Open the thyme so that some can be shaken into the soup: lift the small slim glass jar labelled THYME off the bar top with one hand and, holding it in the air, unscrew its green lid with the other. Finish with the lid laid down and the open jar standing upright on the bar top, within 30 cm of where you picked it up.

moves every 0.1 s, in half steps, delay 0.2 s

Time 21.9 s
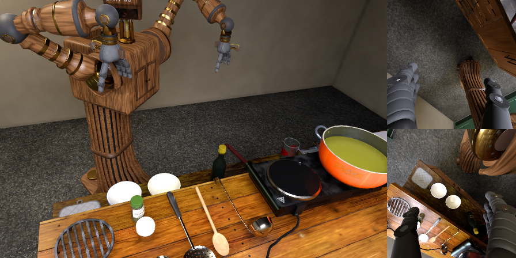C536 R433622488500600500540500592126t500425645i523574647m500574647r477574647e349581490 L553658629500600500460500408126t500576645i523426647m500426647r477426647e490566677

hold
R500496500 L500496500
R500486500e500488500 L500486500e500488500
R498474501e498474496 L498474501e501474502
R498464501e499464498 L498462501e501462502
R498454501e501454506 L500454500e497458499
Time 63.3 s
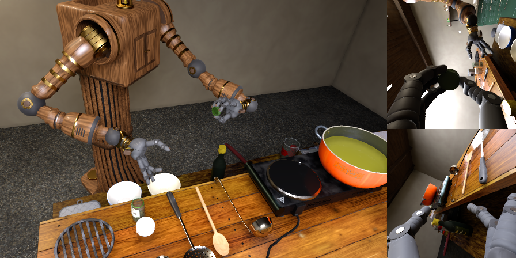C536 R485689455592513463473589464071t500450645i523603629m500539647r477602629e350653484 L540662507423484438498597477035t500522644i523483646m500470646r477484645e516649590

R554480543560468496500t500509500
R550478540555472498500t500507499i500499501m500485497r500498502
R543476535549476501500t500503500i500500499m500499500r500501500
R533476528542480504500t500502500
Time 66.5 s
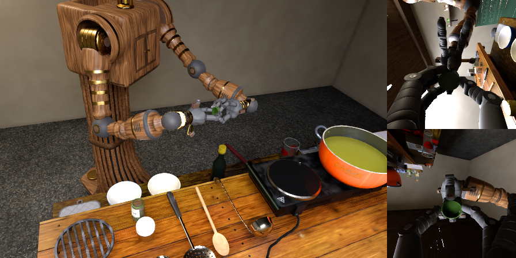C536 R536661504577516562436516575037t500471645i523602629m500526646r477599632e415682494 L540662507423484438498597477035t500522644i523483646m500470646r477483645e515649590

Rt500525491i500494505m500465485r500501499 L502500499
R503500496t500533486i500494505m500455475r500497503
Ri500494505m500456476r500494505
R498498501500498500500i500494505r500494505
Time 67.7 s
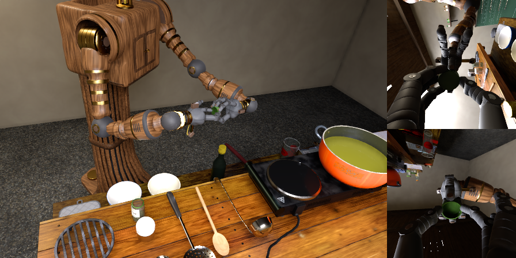C536 R535660504577516562436516575033t500473644i523585642m500525646r477584642e415682494 L539662507423484438498597477039t500524644i523481646m500467646r477481646e516649590

Ri500495502 Lt500512500i500483500m500489500r500482500
Ri500496502r500497501 Lt500512500i500481500m500489500r500480500
Rr500497501 Lm500493500r500484500
Li500495500m500500501r500495500
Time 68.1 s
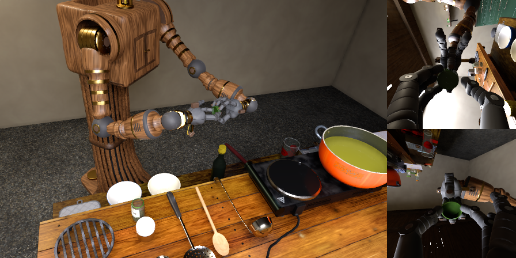C536 R535660504577516562436516575033t500474644i523580644m500525646r477580644e415682494 L540662507423484438498597477056t500532644i523468646m500459646r477468646e516649590

Lt500507501i500497501m500500501r500497501
R493498495 Lt500514501i500490501m500492501r500490501
R486496489 Lm500493500
R474494479 Lt500509500m500497500
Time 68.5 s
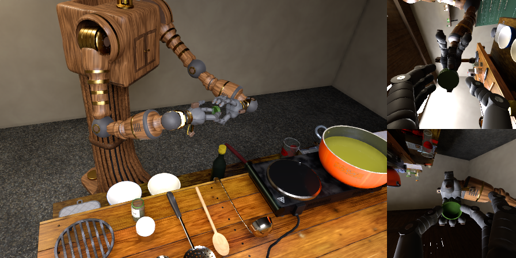C536 R535660503577516562436516575033t500474644i523578645m500525646r477578645e414682493 L540662507423484438498597477068t500541645i523459647m500455647r477459647e516649590

R465494468498498501500 Lr500497499
R460498453494496505500
R454504440487492511500
R448512427482488518500
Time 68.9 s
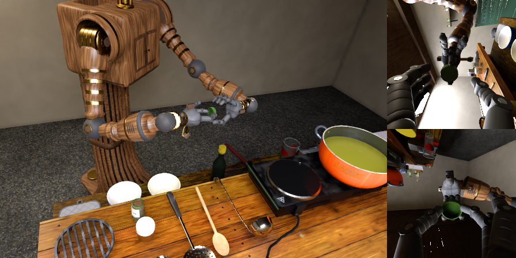C536 R528660496575519563435516574033t500474644i523578645m500525646r477578645e406677482 L540662507423484438498597477080t500549645i523452647m500452647r477452647e516649590

R445522418476486525500 L498498501
R441530413477486531500
R434536414480490536500
R427538417481494538500 L502500499
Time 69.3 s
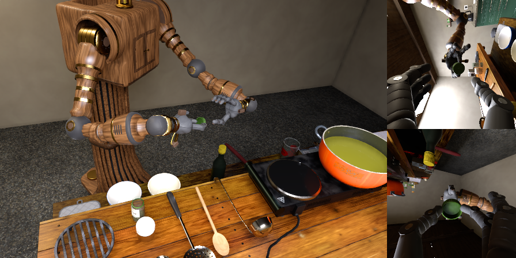C536 R515665479563542565425515564033t500474644i523578645m500525646r477578645e399663464 L539661507423484438498597477080t500549645i523452647m500452647r477452646e516648590

R421534423481496538500
R416530427482496537500
R415526428483498539500
R416522427483500539500
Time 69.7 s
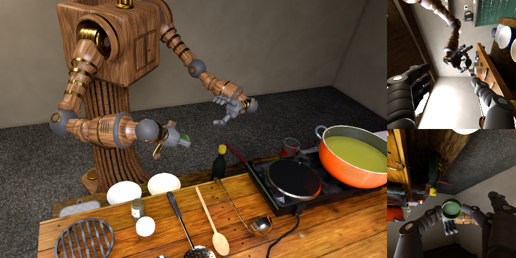C536 R498673461545567559420501560033t500474644i523578645m500525646r477578645e391649454 L540661507423484438498597477080t500549645i523452647m500452647r477452646e516648590

R416520427483502539500
R415516428481504538500
R414510426480504536500
R411506425481504535500
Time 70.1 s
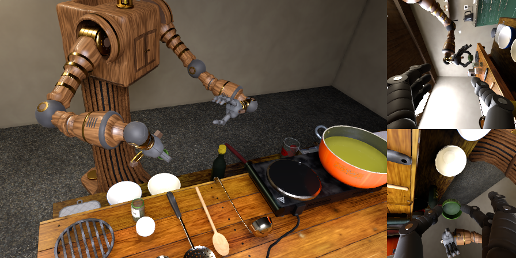C536 R478678444524584549423486562033t500474644i523578645m500525646r477578645e385635448 L540662507423484438498597477080t500549645i523452647m500452647r477452646e516649590

R415504423481506534500 L498498501
R424508419477506531500
R431512416474504528500 L503500501
R443518412471502518500
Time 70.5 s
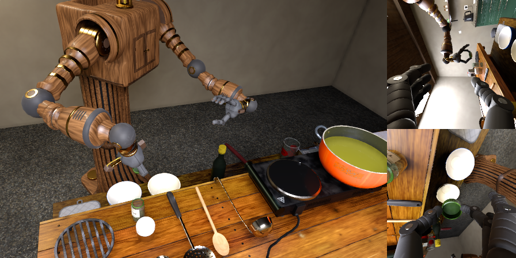C536 R459680426503594534431477569033t500474644i523578645m500525646r477578645e381624445 L539661507423484438498597477080t500549645i523452647m500452647r477452646e516649590

R455528411469500508500
R473542415470494501500
R489552426472490493500
R500558445478490491500
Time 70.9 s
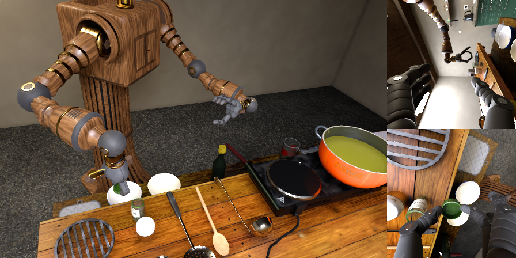C536 R449686406494599513432487572033t500474644i523578645m500525646r477578645e380622444 L539662507423484438498597477080t500549645i523452647m500452647r477452646e516649590

R508560465483492493500
R508554485
R504544498496498497500
R501532502
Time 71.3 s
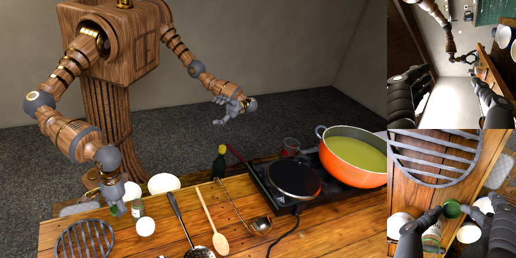C536 R449699396499600501428499569033t500474644i523578645m500525646r477578645e381631447 L539662507423484438498597477080t500549645i523452647m500452647r477452646e515649590

R501524502
R501516502
R497510504
R498506501 L500498500
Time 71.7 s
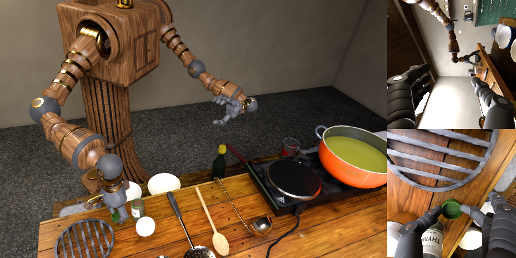C536 R450705397500600500427500569033t500474644i523578645m500525646r477578645e383636449 L539662507423484438498597477080t500549645i523452647m500452647r477452646e515649590

R499506498
L501502497
hold
hold
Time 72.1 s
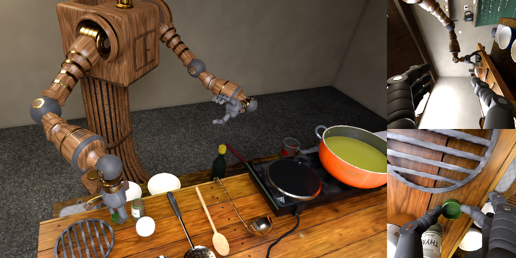C536 R449706397500600500427500569033t500474644i523578645m500525646r477578645e383637449 L539661507423484438498597477080t500549645i523452647m500452647r477452646e516648590

Rt500526490m500460480r500499500
hold
hold
R500504500 L501500502
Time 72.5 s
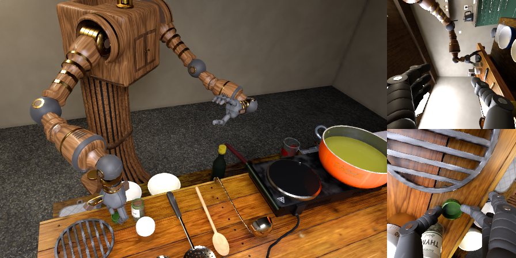C536 R449706397500600500428500569033t500474644i523578645m500525646r477577645e383637449 L539662507423484438498597477080t500549645i523452647m500452647r477452646e516648589

L498500501
R498504501
R501504502 L500500500
L503500501
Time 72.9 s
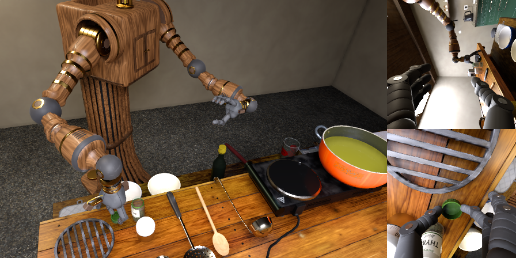C536 R449706397500600500427500569033t500474644i523578645m500525646r477577645e382637449 L539662507423484438498597477080t500549645i523452647m500452647r477452646e515649590

hold
R500500500
hold
hold
